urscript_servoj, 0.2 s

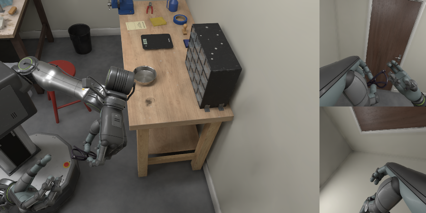R joints 58 5 108 14 -34 113, 720 -45 480, 21 77 60, 90 -39 19, 59, tips 18 17 148, 28 94 149, 8 94 149, -12 48 79, -25 46 71. L joints 92 26 60 72 -93 31, 755 45 447, -19 -69 -70, -89 42 -17, 6, tips 21 -38 127, 21 -72 129, 8 -53 79, -12 -49 70, -25 -48 64. Torso joints 503. Camera 1079 -109 1094, -33 53 -78, 81 59 6
servoj([1.0114, 0.0930, 1.8812, 0.2433, -0.5971, 1.9724]) # right
rq_move(123) # right
set_thumb([0.018, 0.017, 0.148]) # right
set_index([0.028, 0.094, 0.149]) # right
set_middle([0.008, 0.094, 0.149]) # right
set_ring([-0.012, 0.048, 0.079]) # right
set_little([-0.025, 0.046, 0.071]) # right
servoj([1.6002, 0.4455, 1.0435, 1.2500, -1.6266, 0.5377]) # left
rq_move(241) # left
set_thumb([0.021, -0.038, 0.127]) # left
set_index([0.021, -0.072, 0.129]) # left
set_middle([0.008, -0.053, 0.079]) # left
set_ring([-0.012, -0.049, 0.070]) # left
set_little([-0.025, -0.048, 0.064]) # left
set_torso([0.503])

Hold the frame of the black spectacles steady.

servoj([1.0106, 0.0887, 1.8429, 0.2409, -0.5478, 1.9961]) # right
set_thumb([0.018, 0.018, 0.148]) # right
servoj([1.6849, 0.3926, 0.9282, 1.2323, -1.5803, 0.4978]) # left
rq_move(249) # left
set_thumb([0.021, -0.041, 0.127]) # left
set_index([0.021, -0.069, 0.128]) # left
set_middle([0.008, -0.052, 0.079]) # left
